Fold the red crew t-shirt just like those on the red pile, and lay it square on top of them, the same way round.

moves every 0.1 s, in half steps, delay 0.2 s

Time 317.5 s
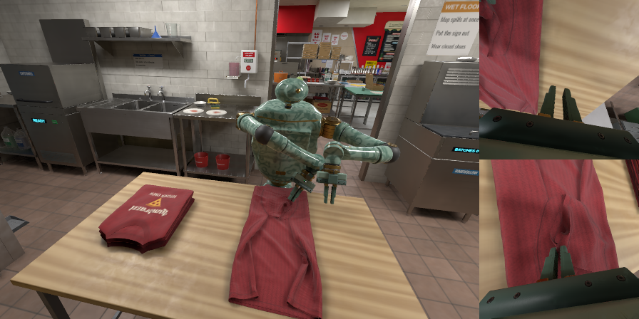C526 R565663466446578468416449517008e531586488 L597643436492591459598500481015e671601475

R501498503
hold
hold
hold
R508492503499500497500
R518486505
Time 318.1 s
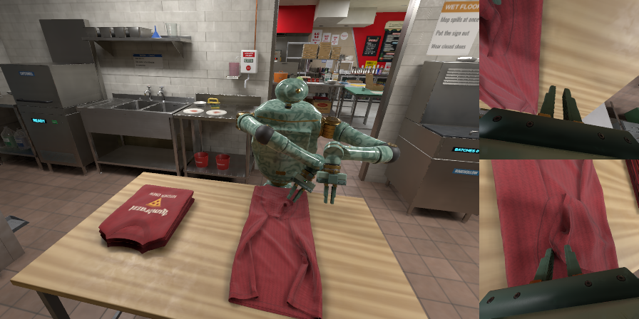C526 R565663466446578468416448516022e531586488 L597643436492591459598500481015e671601475

R522480507499500494500
R522478507497500493500
R515474506498500492500
R513472506498500492500
R508470506498500492500
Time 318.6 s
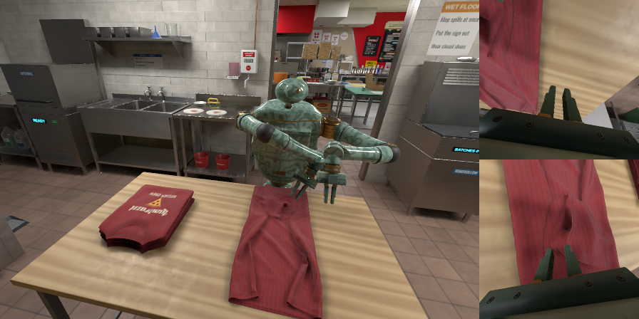C526 R569659468449580467414452517022e532584489 L597643436492591459598500481015e671601475

R502466504498500489500
R484460501497500486500
R467456499496500481500
R445452496496500478500
R425450493496500478500
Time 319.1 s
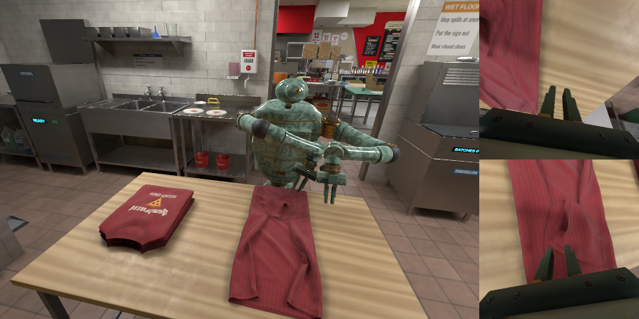C526 R569650468458584465409462518022e526579488 L597643436492591459598500481015e671601475

R415460490496500478500
R411470488496502478497
R414486485498502482500e376514519
R416494481497500486500e390516527
R416500477498500492500
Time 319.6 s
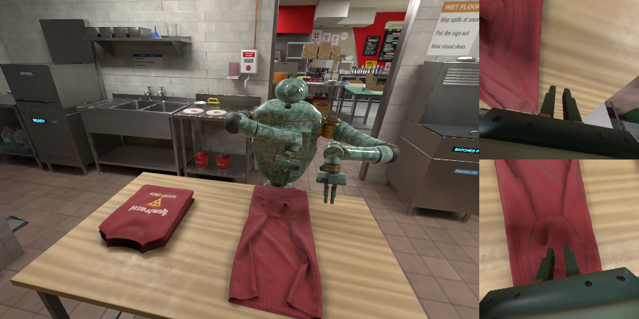C526 R549640466477589462403483519019e495573488 L597643436492591459598500481015e671601475

R419498474498500492500
R420502472498500492500
R421504470498500492497
R425504468497502493500
R429504469497502493500
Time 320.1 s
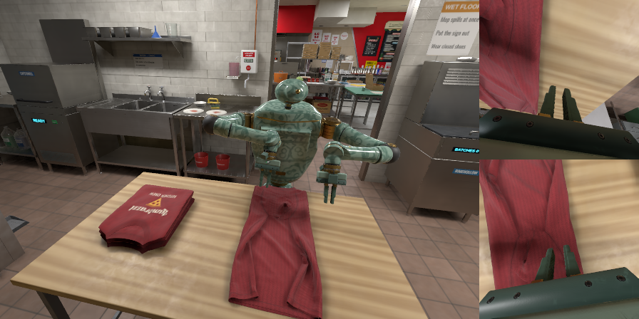C526 R527640459485591460402492519019e469578497 L597643436492591459598500481015e671602475

R434504469497500493500
R437506472499500494500
R445504474499500494500
R456504480498500496500
R473502489
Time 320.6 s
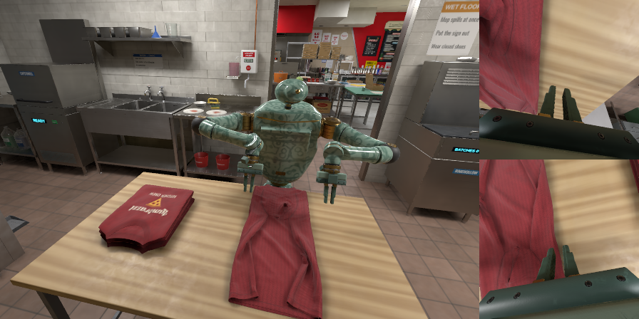C526 R509642451490591459402498519016e454582509 L597643436492591459598500481015e671602475

R491500496
R500498500500500500500
hold
R504500505501500498497 L497500505502500501497
R521506526507500497500 L482504529507500500500
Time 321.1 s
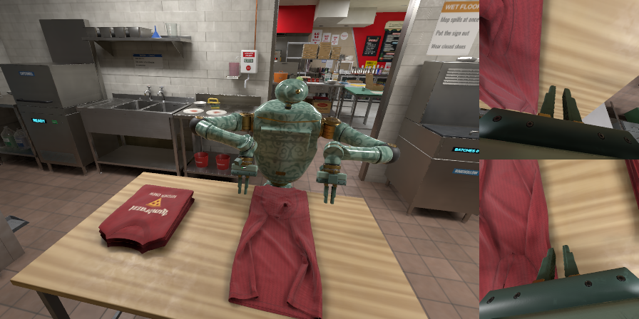C526 R505643449492591459402500519016e450584512 L597643436492591459598500481015e671602475

R540512551514500497495 L467510555514500497497
R552520572521500497500 L454518578519500496500
R560526582527500496500 L449524589527500496500
R562532586531500494500 L447530592531500494500
R560536582534500492490 L452534588533500494491
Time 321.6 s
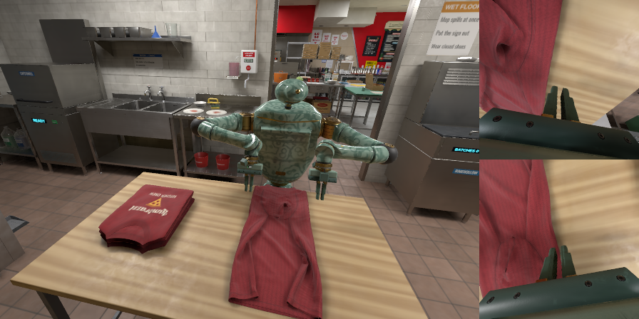C526 R513646460494595469402500519010e452585510 L589646449494595469598500481009e666601472

R549540570536500493500 L462538573536500493500
R536542554536500493500 L476542556538500494500
R522546535532500493500 L488546538532500495500
R510546521526500494500 L498546525525500495500
R503544514519500496500 L503546514519500496500
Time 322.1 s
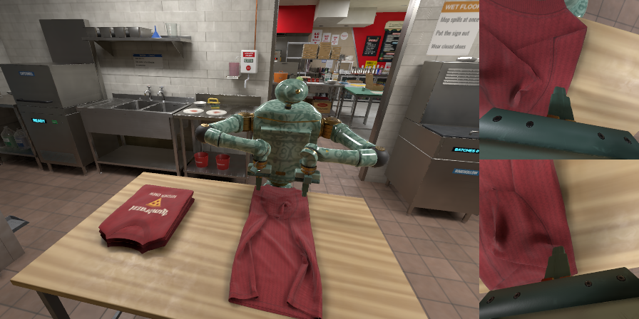C526 R526656478500600499402500519000e459591503 L580656467500600499598500481000e653602466

R502542511517500497500 L503544509517500497500
R501538506514500497500 L503538507514500497500
R501530503511500498500 L502530504511500498500
R499516502506500499500 L501518503
R499506502
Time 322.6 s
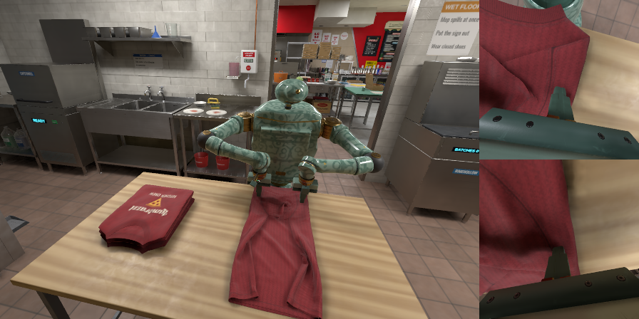C526 R527667481503599516402500519000e461599502 L580667470503599515598500481000e651609467

hold
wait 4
R501502503 L501504503
R501502506 L501504506
R500502510 L503504509
R501502513 L503504514
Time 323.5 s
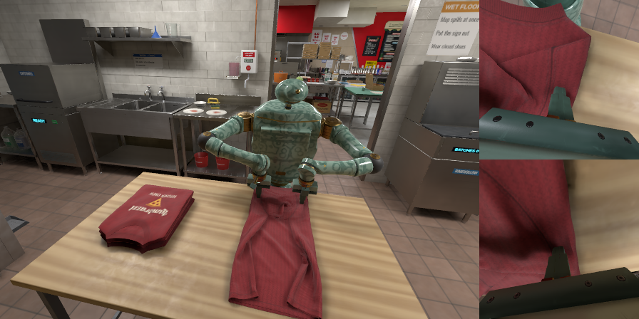C526 R527669481503599517402500519000e461601502 L580668470503599516598500481000e651611467

R502502518 L504504519
R504502522 L506504523
R505502528 L505504528
R506502531 L506504533
R505502535 L507502536
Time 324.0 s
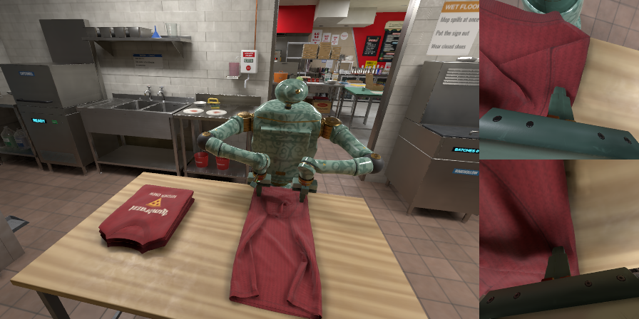C526 R528669484504599517402500519000e460601502 L581668474503599516598500481000e651611467

R506502538 L507502536
R506502538 L507504536
R505502535 L508502534
R506502531 L507502532
R505500528e500498500 L505502528502500501500
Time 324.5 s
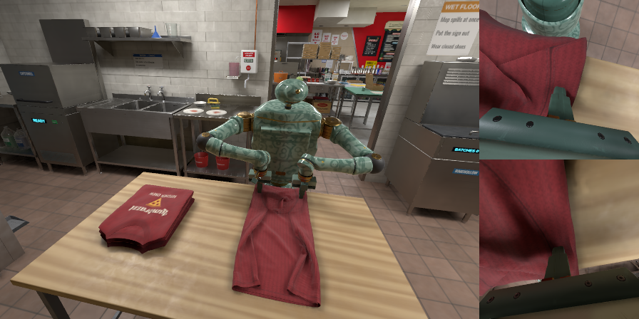C526 R529669493503599516402500519000e459602503 L582668482503599516598500481000e653611468

L504502519
hold
R501502503
hold
hold
hold
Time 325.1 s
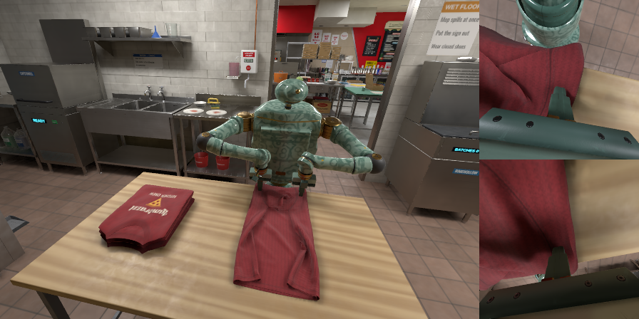C526 R530669497503599517402500519000e459602504 L583668486503599517598500481000e654611468

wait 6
R499494502 L502496501
R499486502 L502488501
R500480500 L500480500498500499500
R500478500497500501500 L498476499
R499476497 L498476499497500501500
R499474497 L499476497
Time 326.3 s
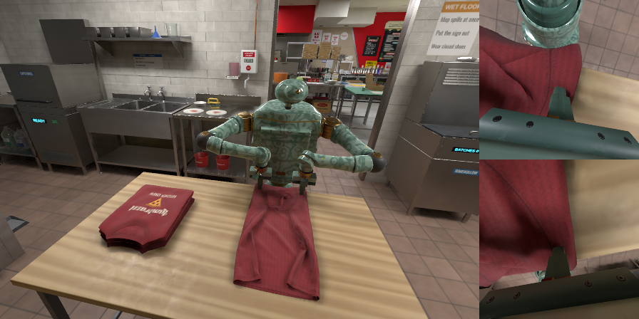C526 R530666497503599517402500519000e459601504 L583665486504599516598500481000e654609467

R499474497 L499474497
R499476497497500501500 L499474497497500501500
R498478496 L499476494
R499480494497502501500 L499480494497498501500
R498482492498512499500 L498484492499488502500
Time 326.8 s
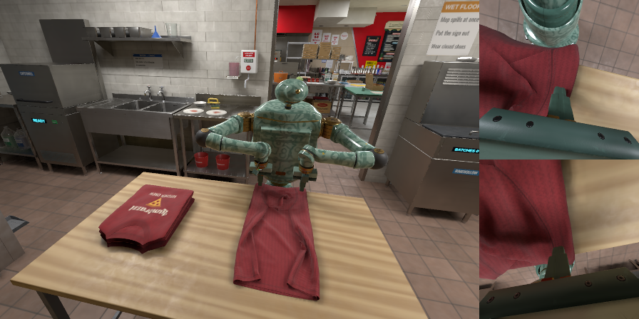C526 R530660496503599515402500519000e458597504 L583659486503599514598500481000e653604466

R498484489499524497500 L498484489501476503500
R497484483499532497500 L500484483501468503500e518496505
R495484479499534497500 L499484477499466504500
R494484474498534496500 L498486472499466504500
R490486469498534496500 L497486469499466504500
